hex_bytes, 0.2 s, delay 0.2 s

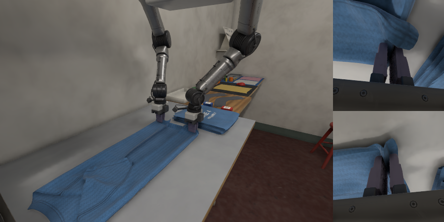R -34 400 884, 1 100 1, 59 -1 81, 8. L 137 401 764, 1 100 1, 59 -2 81, 8. Base. Camera 1232, 0 37 93, 100 0 0

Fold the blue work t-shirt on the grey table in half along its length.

8058837437B07F0800ED77F98887457D1817802ED0800800800
